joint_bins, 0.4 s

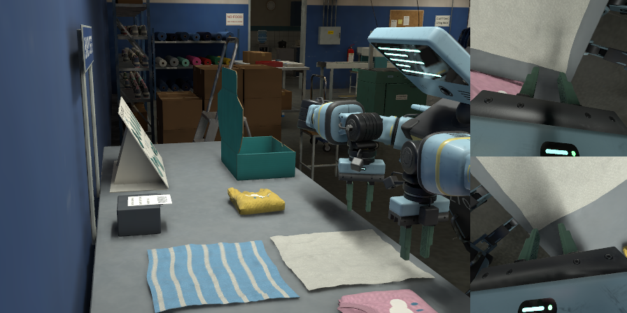R joints 132 37 -85 133 102 -93 28, 354 -122 78, 0 0 -100, 93 -37 0, 36. L joints 141 39 -97 135 -77 84 5, 351 132 63, 0 0 -100, -100 -1 0, 36. Torso joints 305. Base. Camera 944 1000 515, -22 -94 -24, -97 23 0

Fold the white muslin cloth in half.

123 128 123 143 120 133 89 83 126 128 127 138 123 125 137 83 127 128 128 128
